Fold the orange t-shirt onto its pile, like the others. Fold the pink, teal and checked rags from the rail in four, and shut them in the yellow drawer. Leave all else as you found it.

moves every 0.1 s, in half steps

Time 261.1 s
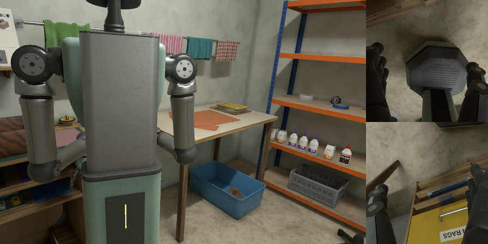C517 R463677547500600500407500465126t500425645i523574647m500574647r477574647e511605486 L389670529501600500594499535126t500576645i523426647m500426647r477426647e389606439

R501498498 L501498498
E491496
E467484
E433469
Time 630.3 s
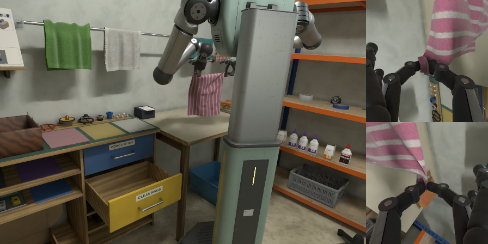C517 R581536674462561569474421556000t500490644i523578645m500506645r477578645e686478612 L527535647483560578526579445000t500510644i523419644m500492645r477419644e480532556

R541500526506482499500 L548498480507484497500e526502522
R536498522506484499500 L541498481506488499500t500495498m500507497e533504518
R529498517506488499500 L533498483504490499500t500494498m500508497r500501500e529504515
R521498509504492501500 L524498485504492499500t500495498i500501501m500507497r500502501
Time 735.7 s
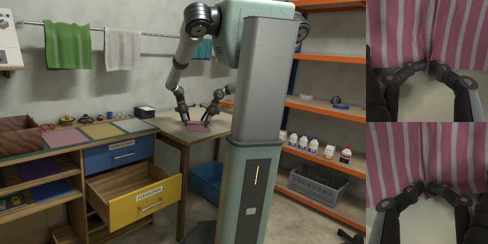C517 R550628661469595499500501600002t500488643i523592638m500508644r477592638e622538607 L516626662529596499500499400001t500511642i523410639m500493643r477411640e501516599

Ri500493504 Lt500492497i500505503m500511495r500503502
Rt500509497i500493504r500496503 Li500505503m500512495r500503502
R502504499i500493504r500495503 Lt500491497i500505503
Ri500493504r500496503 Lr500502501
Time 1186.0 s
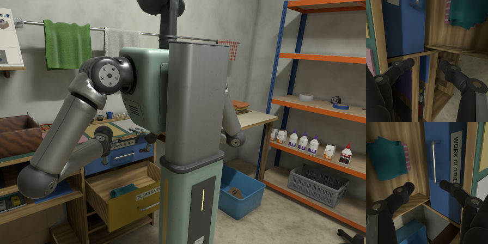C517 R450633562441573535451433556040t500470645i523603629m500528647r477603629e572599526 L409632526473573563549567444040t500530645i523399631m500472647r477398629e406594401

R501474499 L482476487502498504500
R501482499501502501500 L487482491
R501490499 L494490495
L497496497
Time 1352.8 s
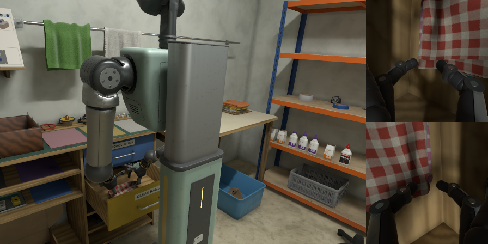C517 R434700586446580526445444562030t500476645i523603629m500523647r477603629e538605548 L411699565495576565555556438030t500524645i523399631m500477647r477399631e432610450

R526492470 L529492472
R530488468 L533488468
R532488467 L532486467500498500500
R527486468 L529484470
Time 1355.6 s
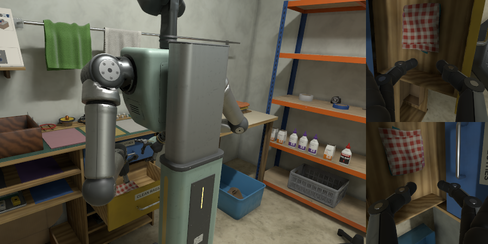C517 R457650568442578525446441560033t500474645i523602629m500525647r477603629e579589549 L434663532495585552560544433030t500524645i523399631m500477647r477399631e446605411

R512458510507500504500t500499500m500501500 L537498476493500496500
R512458510507500504500t500499500m500501500 L534498476493500496500
R512458510505502504500t500499500m500501500 L531498474493500496500
R512460510504502501500m500501500 L528500474493500496500
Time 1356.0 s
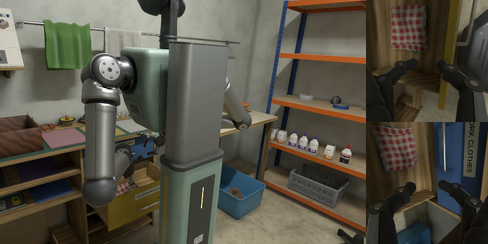C517 R460641571440575528448437558035t500473645i523602629m500526647r477603629e583585551 L441663526498588547562538431030t500524645i523399631m500477647r477399631e446604408

R512460510504500501500t500499500m500501500 L524502473494498498500
R511460512504500501500t500499500m500501500 L525502471493498496500
R511460512504502501500t500498500m500501500 L526504470493500496500
R509458513504502501500m500501500 L525506468493500496500
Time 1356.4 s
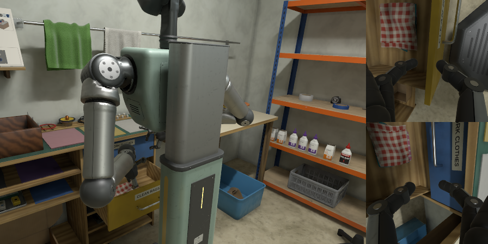C517 R463632574440574531449435556038t500471645i523602629m500527647r477603629e586580555 L448664520500591542563533430030t500524645i523399631m500477647r477399631e446602406

R511460515504502501500m500501500 L525508468493498496500
R511460515504502501500m500501500 L522508469491498498500
R511464512504500501500t500499500m500501500 L521508470491500498500
R508468512503500503500m500501500 L517506475494500498500
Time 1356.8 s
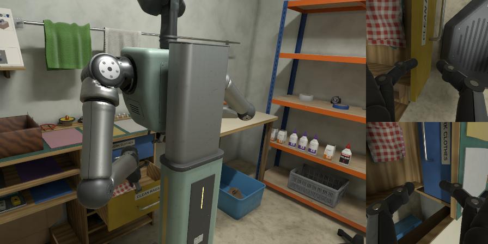C517 R465624578440572534450433555040t500470645i523602629m500528647r477603629e589574560 L452666513502593537564527428030t500524645i523399631m500477647r477399631e445601403

R505474510502502501500 L514506478497500497500
R503480508503502500500 L511506481497500497500
R503488503
hold
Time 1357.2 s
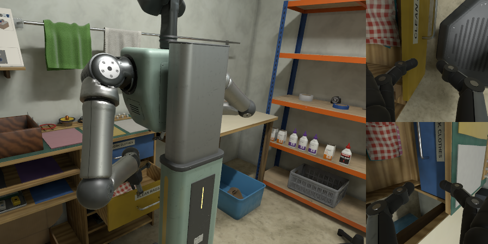C517 R466620579440571535451432555041t500470645i523602629m500528647r477603629e590570562 L454667510503594535565525428030t500524645i523399631m500477647r477399631e446600401

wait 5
L498500499
hold
hold
hold
B496500500
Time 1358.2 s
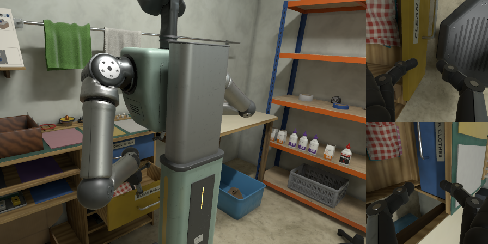C517 R466620579440571535451432555041t500470645i523602629m500528647r477603629e590570562 L454667510503594535565525428030t500524645i523399631m500477647r477399631e446600401

B483500500
B468500500
R505494491 B458500500
B458500500
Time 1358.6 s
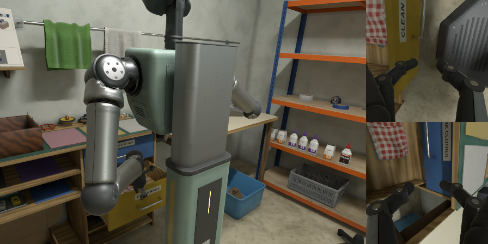C517 R473620571440572535451432555041t500470645i523602629m500528647r477603629e598570553 L462667502503594535565525428030t500524645i523399631m500477647r477399631e453600392

B468500500
B485500500
hold
hold
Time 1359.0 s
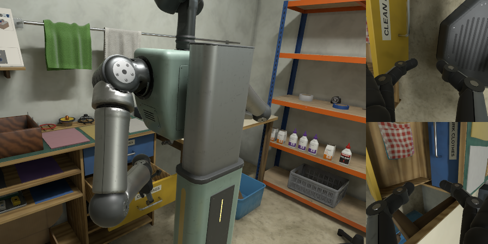C517 R480620563439571536452431554041t500470645i523602629m500528647r477603629e603571547 L468667494503593535565526428030t500524645i523399631m500477647r477399631e460600386

L497508500 B499500500
L502514494
R505494491 L505520494
L503526497
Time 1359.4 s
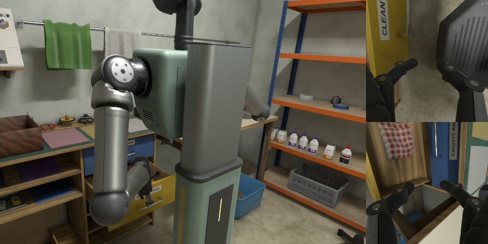C517 R480620563439571535451432554041t500470645i523602629m500528647r477603629e603570547 L468670495503594535565525428030t500524645i523399631m500477647r477399631e461600386

L496530502
L494528500
L497526500
L497528500500500500500
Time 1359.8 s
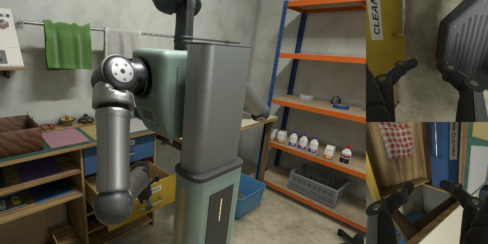C517 R479620564440572535451432555041t500470645i523602629m500528647r477603629e603570547 L467676495503594535565525428030t500524645i523399631m500477647r477399631e463601387

L497526500
L496524502500500500500
L494526500
L493526502
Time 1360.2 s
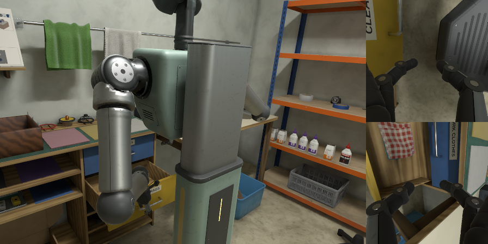C517 R479620564440571535451432554041t500470645i523602629m500528647r477603629e603570547 L466682496503594534565525428030t500524645i523399631m500477647r477399631e464601389

L493524502500500500500
L493524502
L493524505
L493526505
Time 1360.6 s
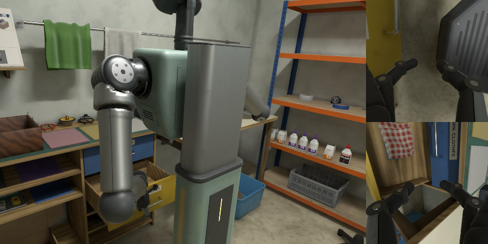C517 R479620564440571535451432555041t500470645i523602629m500528647r477603629e603570547 L465688497503594534565524428030t500524645i523399631m500477647r477399631e464603391

L492526506
L489526509
L488520511502500501500
L488512514
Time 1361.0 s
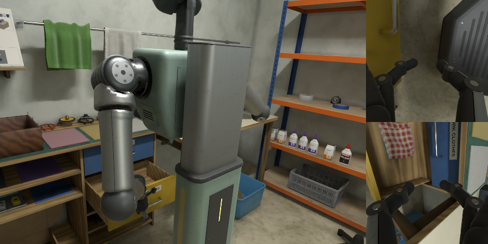C517 R479620564440571535451432555041t500470645i523602629m500528647r477603629e603570547 L463694499502594535565525428030t500524645i523399631m500477647r477399631e464604395

L488506514502500501500
L484504515r500498498
L483504517502500501500
L481502518502500501500
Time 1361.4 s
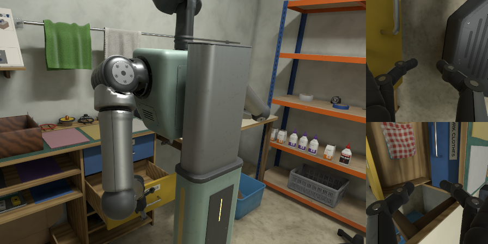C517 R479620564440571535451432554041t500470645i523602629m500528647r477603629e603570547 L460695502501593536564527428030t500524645i523399631m500477647r477401633e463605398

L481502518502500501500
L480502520502500501500r500495496
L479502521502500501500r500495495
L479502521502500501500r500495495
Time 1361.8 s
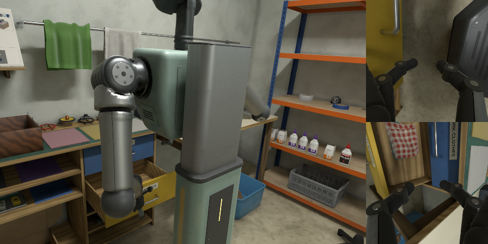C517 R479620564440571535451432555041t500470645i523602629m500528647r477603629e603570547 L457696506500593537564528429030t500524645i523399631m500477647r477400632e462606401

L478500523503500500500r500495495
L478500523503500500500r500495494
L478500523502500501500r500493493
L476500522502500501500
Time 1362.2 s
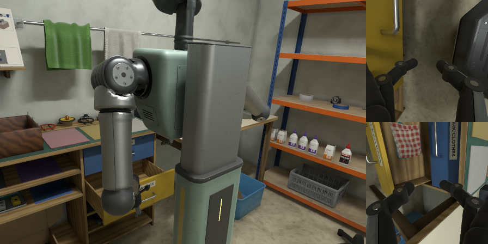C517 R479620564440571535451432555041t500470645i523602629m500528647r477603629e603570547 L452696511499592538564530429030t500524645i523399631m500477647r477400630e461608405

L475500523502500501500r500491492
L476498524503500503500
L476498524
L478498523
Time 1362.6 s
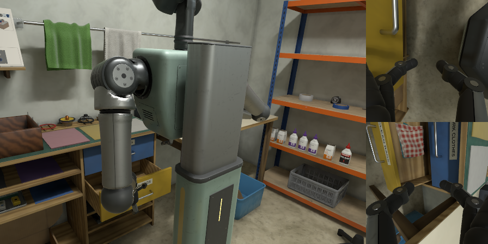C517 R479620564440571535451432555041t500470645i523602629m500528647r477603629e603570547 L448697516498592539563532429030t500524645i523399631m500477647r477395627e459609409

L478498523502500501500
L476498524503500503500r500496496
L478500523503500503500
L478500523503500503500r500497497
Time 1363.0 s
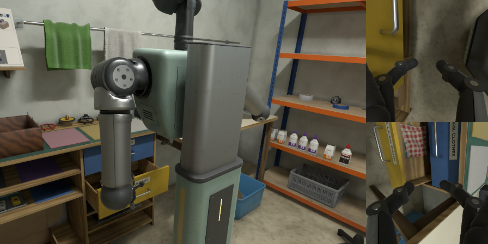C517 R479620564440571535451432555041t500470645i523602629m500528647r477603629e603570547 L443697521497591541563533430030t500524645i523399631m500477647r477395627e458610414

L477498520
L477498520503500503500r500497498
L479500521
L480500520502500501500r500498499
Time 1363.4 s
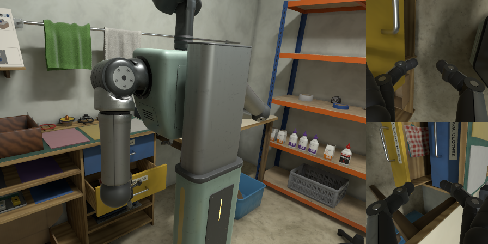C517 R479620564440571535451432555041t500470645i523602629m500528647r477603629e603570547 L440697525495591542562535430030t500524645i523399631m500477647r477396627e456610418

L479500521502500501500r500500501
L479500521503500503500r500501501
L479500521r500499500
L480502520503500500500r500500501
